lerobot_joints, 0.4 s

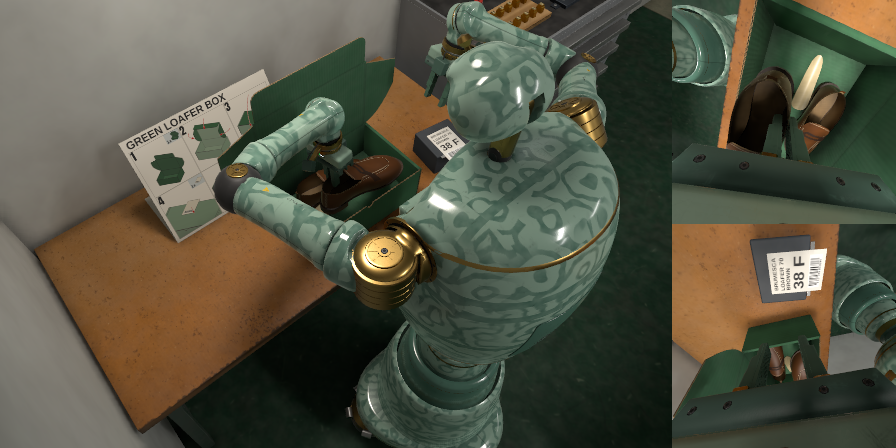R joints 55 60 -39 109 130 -120 -9, 441 -296 241, 0 30 -95, -100 -1 0, 39. L joints 93 20 -100 96 119 -94 22, 442 47 169, -8 -3 -100, 99 14 -8, 7. Torso joints 336. Base. Camera -212 551 1189, 44 -35 -83, -63 -78 -1
{"right_j1.pos": 54.9, "right_j2.pos": 60.2, "right_j3.pos": -38.8, "right_j4.pos": 109.2, "right_j5.pos": 130.0, "right_j6.pos": -120.3, "right_j7.pos": -9.0, "right_grip.pos": 36, "left_j1.pos": 93.4, "left_j2.pos": 20.4, "left_j3.pos": -99.7, "left_j4.pos": 96.4, "left_j5.pos": 118.7, "left_j6.pos": -94.2, "left_j7.pos": 22.2, "left_grip.pos": 7, "t1.pos": 335.7, "forward.pos": 0.0, "left.pos": 0.0, "turn_left.pos": 0.0}

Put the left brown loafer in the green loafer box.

{"right_j1.pos": 54.9, "right_j2.pos": 60.2, "right_j3.pos": -38.8, "right_j4.pos": 109.2, "right_j5.pos": 130.0, "right_j6.pos": -120.3, "right_j7.pos": -9.0, "right_grip.pos": 36, "left_j1.pos": 85.6, "left_j2.pos": 19.4, "left_j3.pos": -100.7, "left_j4.pos": 91.5, "left_j5.pos": 110.3, "left_j6.pos": -89.5, "left_j7.pos": 17.6, "left_grip.pos": 0, "t1.pos": 335.7, "forward.pos": -0.1, "left.pos": 0.0, "turn_left.pos": 0.0}
